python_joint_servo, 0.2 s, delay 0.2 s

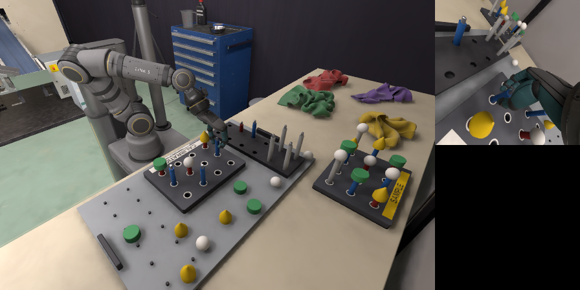R joints -72 -33 -41 130 -47 47 43, 386 103 79, 0 0 -100, 99 17 0, 15, tips 12 25 105, 21 52 106, 5 54 105. Torso joints 431. Base. Camera 799 -297 514, -57 55 -61, 70 71 -1
arm.servo_j([-1.253, -0.582, -0.709, 2.274, -0.813, 0.828, 0.757])
arm.gripper.move(0.015)
arm.move_thumb(0.012, 0.025, 0.105)
arm.move_index(0.021, 0.052, 0.106)
arm.move_middle(0.005, 0.054, 0.105)
torso.move(0.431)
base.move(0.000, 0.000, 0.000)

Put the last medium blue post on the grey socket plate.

arm.servo_j([-1.254, -0.582, -0.709, 2.270, -0.812, 0.830, 0.755])
arm.gripper.move(0.022)
arm.move_thumb(0.012, 0.022, 0.105)
arm.move_index(0.021, 0.056, 0.106)
arm.move_middle(0.005, 0.057, 0.105)
